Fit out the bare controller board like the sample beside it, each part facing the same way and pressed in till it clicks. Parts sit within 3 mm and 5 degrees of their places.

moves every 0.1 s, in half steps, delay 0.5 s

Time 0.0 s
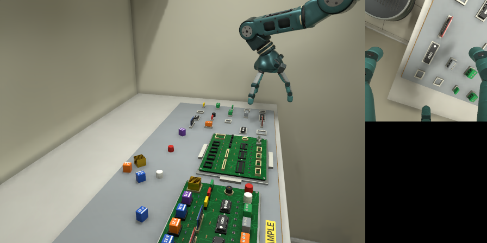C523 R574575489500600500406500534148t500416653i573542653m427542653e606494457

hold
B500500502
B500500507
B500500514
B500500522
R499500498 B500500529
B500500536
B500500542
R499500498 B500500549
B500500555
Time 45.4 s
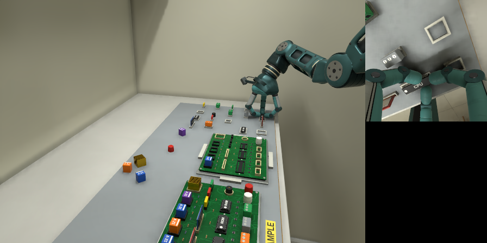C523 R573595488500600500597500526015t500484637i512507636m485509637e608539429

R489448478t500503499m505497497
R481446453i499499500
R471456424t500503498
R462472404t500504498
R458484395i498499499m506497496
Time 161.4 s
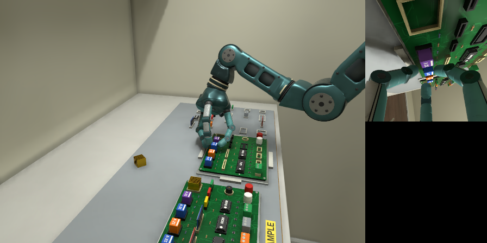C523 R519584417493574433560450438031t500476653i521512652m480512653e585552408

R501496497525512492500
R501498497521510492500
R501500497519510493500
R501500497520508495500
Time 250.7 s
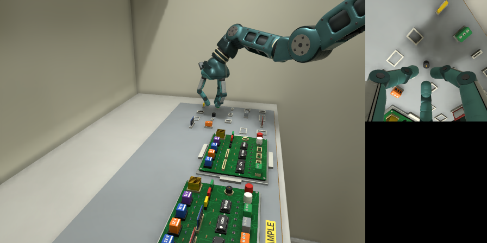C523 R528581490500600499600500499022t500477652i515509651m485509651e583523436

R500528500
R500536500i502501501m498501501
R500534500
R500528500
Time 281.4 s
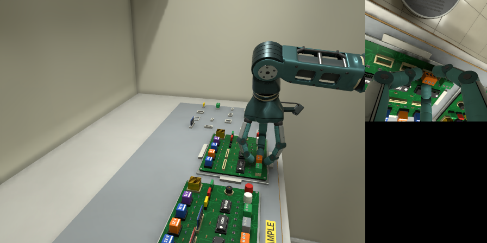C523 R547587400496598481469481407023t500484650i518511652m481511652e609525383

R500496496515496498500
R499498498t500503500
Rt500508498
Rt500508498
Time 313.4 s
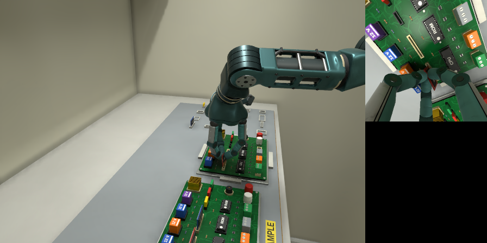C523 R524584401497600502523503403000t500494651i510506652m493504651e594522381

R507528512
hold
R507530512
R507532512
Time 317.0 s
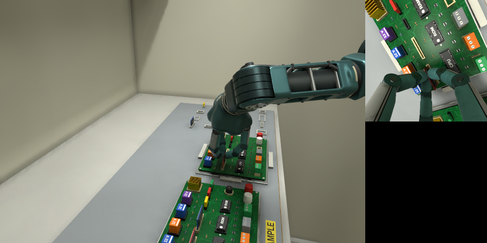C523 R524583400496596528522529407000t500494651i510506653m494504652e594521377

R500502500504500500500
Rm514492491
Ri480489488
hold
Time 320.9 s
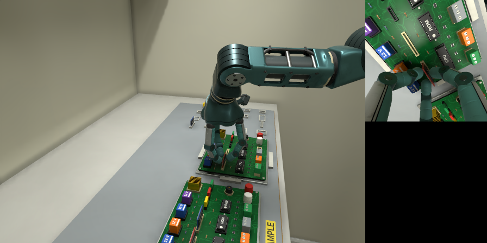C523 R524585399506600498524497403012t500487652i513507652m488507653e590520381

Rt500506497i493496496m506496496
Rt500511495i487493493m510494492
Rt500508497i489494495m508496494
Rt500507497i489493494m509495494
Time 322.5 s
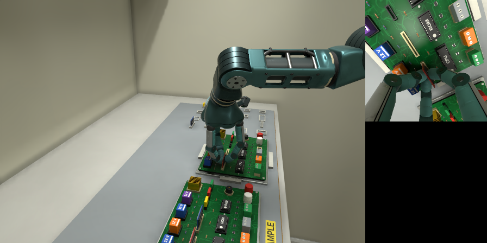C523 R524586399505600499524497403000t500494651i510506652m494503651e590520381

R500494500
R500494500
hold
hold
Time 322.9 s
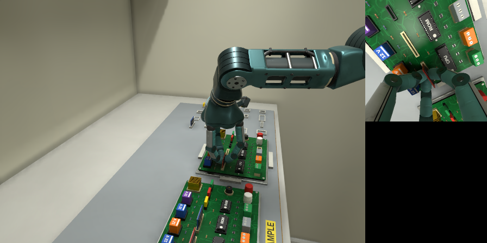C523 R524586399506600498524497403000t500494651i510506652m494504651e590520381

hold
R500494500
R500492500
hold
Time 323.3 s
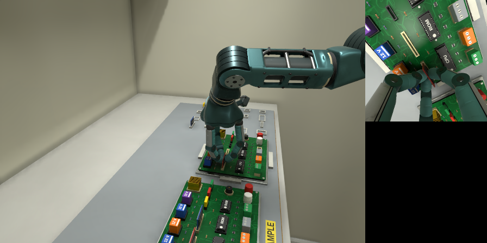C523 R524586399506600498524497403000t500494651i511506652m494504652e590520381

R500494500
hold
hold
Rt500513492i480488487m517490488
Rt500505497i492495496m507496496
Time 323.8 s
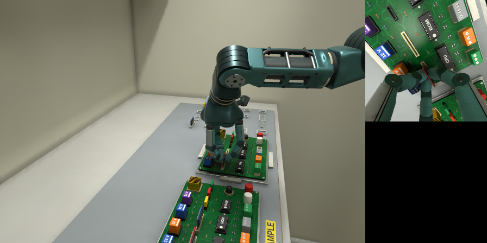C523 R524585399506600498524497403001t500493651i511506652m494503652e590520381

Rt500499500i501500500m499500500
Rt500499500
Rt500498500i501500500m499501500
Rt500498500i501500499m498501500
Rt500494500i503502499m495503500
Rt500491500i505503499m492504500
Rt500493501i503502500
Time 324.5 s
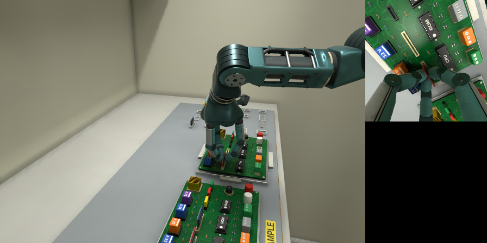C523 R524585399506600498524497403003t500492652i512507653m493504652e590520381

Rt500497500i501500500m496502500
R500498500i498499500
R501484502
R500466500
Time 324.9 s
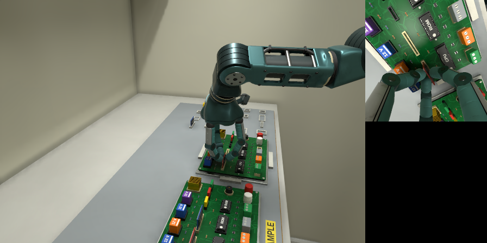C523 R524584399506600498524497403011t500488652i514508653m490506652e590520381

R502454499
R502450499
R500466500
R500486500
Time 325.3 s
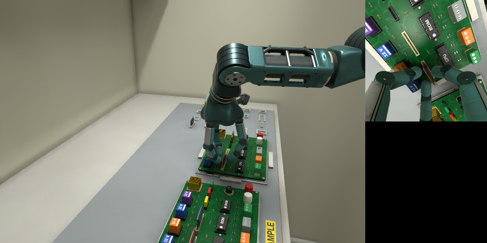C523 R524584399506600498524497403019t500483652i516509653m485509652e590520381

R500498500
hold
hold
hold
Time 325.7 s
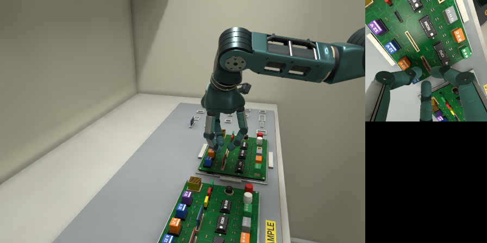C523 R524575399506600498524497403018t500483652i515509652m485509652e591520381

R498502501
R498504501
hold
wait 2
B499500497
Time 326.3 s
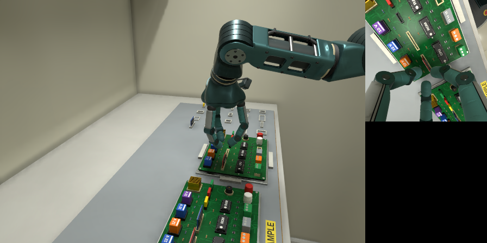C523 R524574399506600498524497403018t500483652i515509652m485509652e590520381

B494500485
B487500467
R504498502 B480501449
B475501437
B472502431
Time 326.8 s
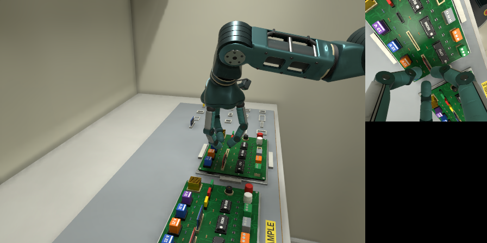C523 R524575399506600498524497403018t500483652i515509652m485509652e590520382

R503500501 B472502430
R500500500 B474502435
B478501446
B484501462
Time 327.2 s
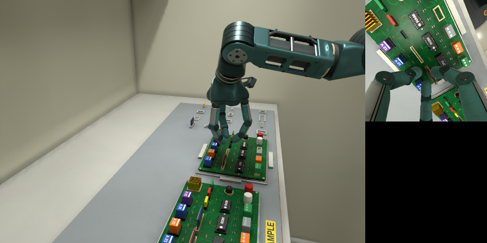C523 R531575410506600498514497401018t500483652i515509652m485509652e598520387

R496502498 B492500479
B500500489
R495502499 B508500483
B515500465
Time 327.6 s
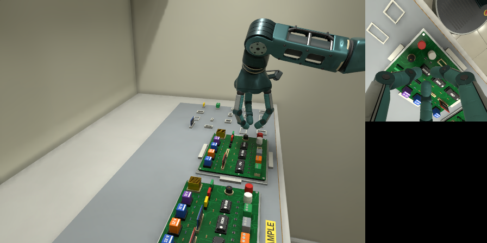C523 R551575430505600496495497400018t500483652i515509652m485509652e611520394

R497502502 B522499447
R499502505 B527499435
B530498430
B530498430
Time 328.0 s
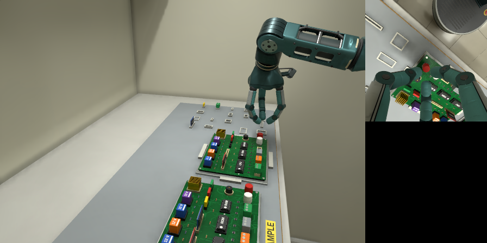C523 R557575435505600496489497401018t500483652i515509652m485509652e613520396

B527498435
B522499447
B516499462
B508500481
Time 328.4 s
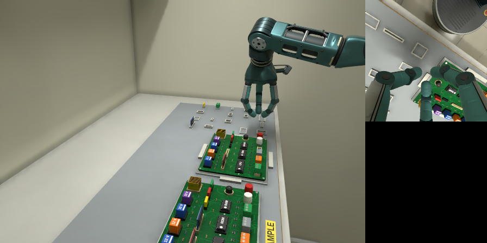C523 R558575454504600496474497403018t500483652i515509652m485509652e607520409

R502498496
R501498495
hold
hold
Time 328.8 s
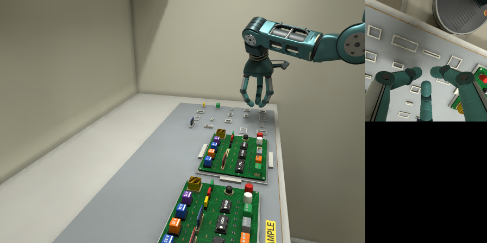C523 R563575476504600494458497410018t500483652i515509652m485509652e604520421

hold
R499482503t500498500i502501500m499501500
R498456501
R497428502500498500500
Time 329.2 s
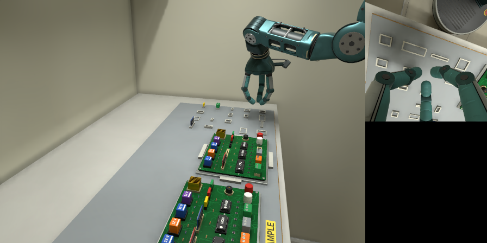C523 R564575477503600495456497410018t500483652i515509652m485509652e604520421

R493412504
R489402509500496500500
R485398514500494500500
R479398519500490500500
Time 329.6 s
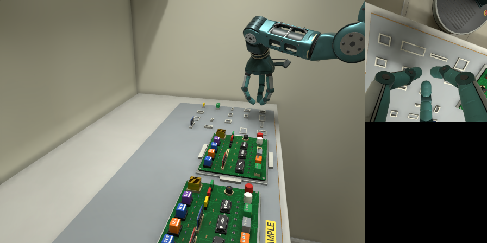C523 R564573477503600495456497410019t500482652i515509652m484509652e604520421

R475400524499488498500
R468404528499486498500
R463406531500486500500
R455412538500482500500
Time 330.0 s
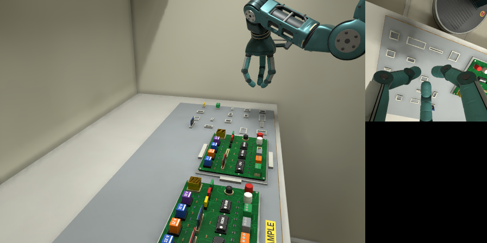C523 R563554479503600495458497409022t500481652i517510652m484509652e599517425

R451416543500480500500
R444422547500476500500
R439430550500474500500
R435438555500472500500
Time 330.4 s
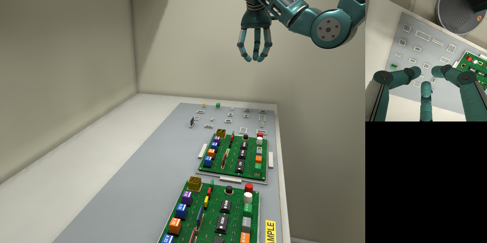C523 R557534484504600495466497406022t500481652i517510653m484509652e589510434

R430444558501470502500
R426454560501468502500
R423464562500468500500
R427474562500470500500
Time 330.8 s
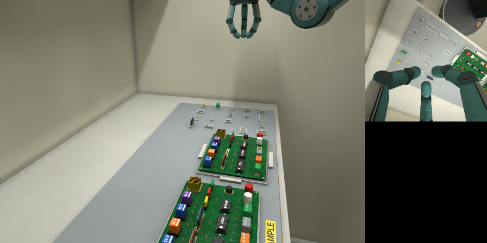C523 R547517493505600496480497402022t500481652i517510653m484509652e579496444

R433482556501472502500
R448490542502478503500
R464496529502486503500
R481500516501492502500
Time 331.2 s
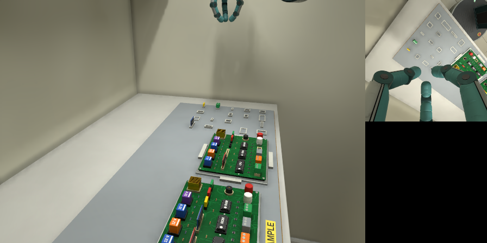C523 R534507503506600497499497400022t500481652i517510653m484509652e572484450

hold
hold
hold
hold
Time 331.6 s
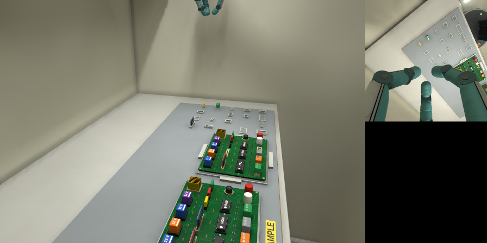C523 R520503515507600497520496402022t500481652i517510653m484509652e566463457

hold
R499504498
R499512498e500512500
R500520500e500522500
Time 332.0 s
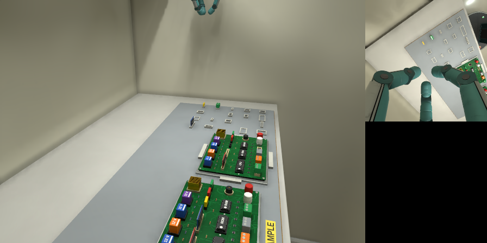C523 R519503516507600498522496402022t500481652i517510653m484509652e566461457

R500528500e500530500
R500534500e500536500
R500544500e500542500
R500552500e502548499
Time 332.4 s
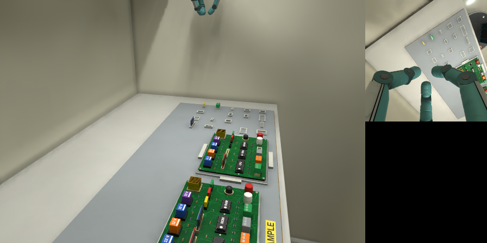C523 R519503516507600498522497402022t500481652i517510653m484509652e566462457

R500554500e502548499
R500546500e500544500
R500542500e500544500
R500544500e500546500
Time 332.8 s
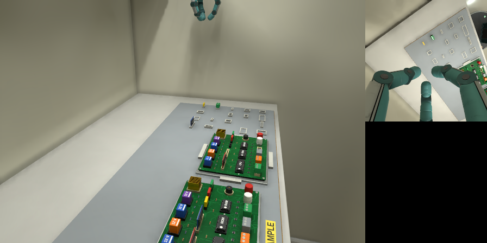C523 R519510516507600498522497402022t500481652i517510653m484509652e566469457

R500548500e500546500
R500544500e500544500
R500542500e500544500
R500544500e500546500
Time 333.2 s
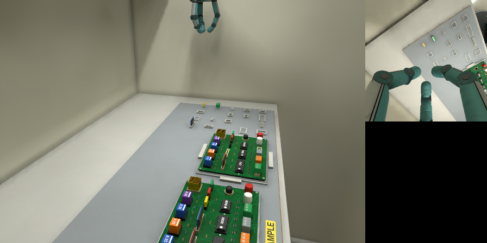C523 R519520516507600498522497402022t500481652i517510653m484509652e566479457

R500546500e500546500
R500544500e500546500
R500544500e500546500
R500546500e500548500
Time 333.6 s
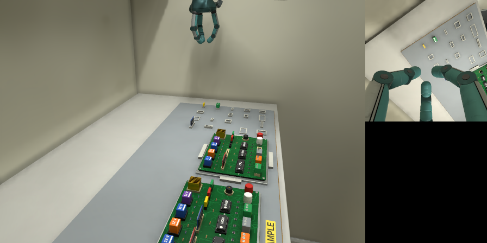C523 R519530516507600498522497402022t500481652i517510653m484509652e566488457

R500548500e500548500
R500550500e500548500
R500550500e500548500
R500548500e500548500
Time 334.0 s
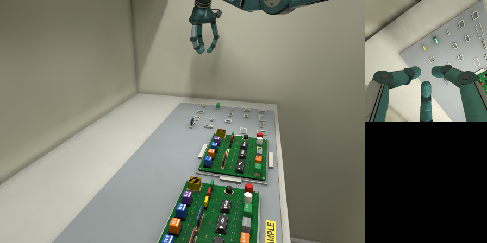C523 R519539516507600498522497402022t500481652i517510653m484509652e566498457

R500546500e500548500
R500544500e500548500
R500546500e500548500
R500548500e500548500
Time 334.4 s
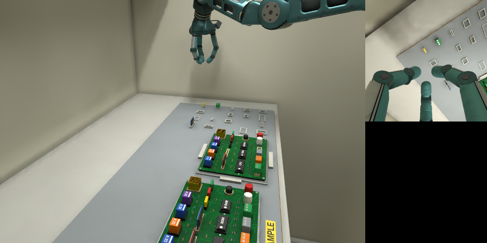C523 R519549516507600498522497402022t500481652i517510653m484509652e566507457

R500548500e500548500
R500548500e500548500
R502550499e500550500
R502546499e500546500
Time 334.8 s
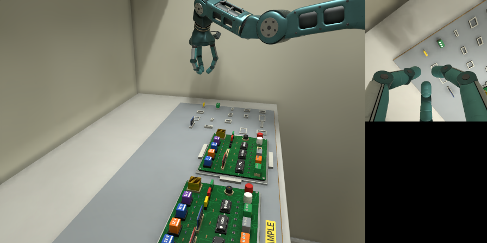C523 R519559516506600498522497402022t500481652i517510653m484509652e566517457

R500540500e500540500
R500536500e500538500
R500534500e500536500
R500528500e498534501
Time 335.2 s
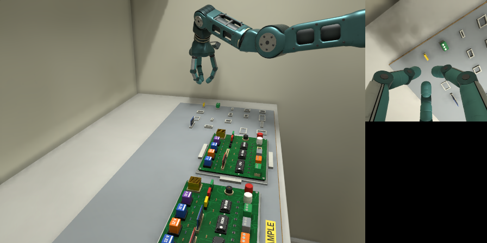C523 R519569516507600498522497402022t500481652i517510653m484509652e566527457

R500518500e498524501
R500510500e500514500
hold
hold
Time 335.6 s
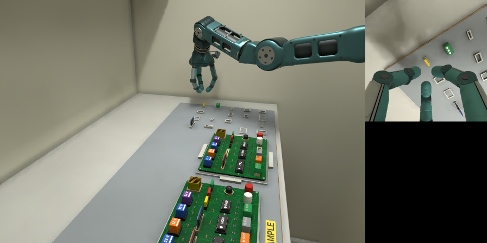C523 R519576516507600498522497402022t500481652i517510653m484509652e566533457

R500504500
R502516499500498500500
R503530498500494500500
R503540498
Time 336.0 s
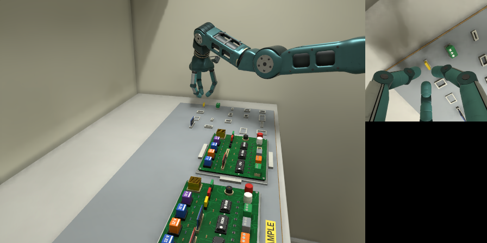C523 R519580516506600498522497402022t500481652i517510653m484509652e566539457

R502538499
R500528500
R500520500
hold
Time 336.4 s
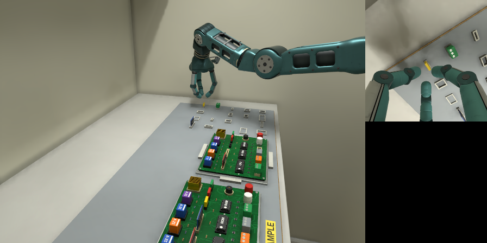C523 R519582516507600498523497403022t500481652i517510653m484509652e567541457

hold
hold
R500500500
Rt500502500i498499500m502499500
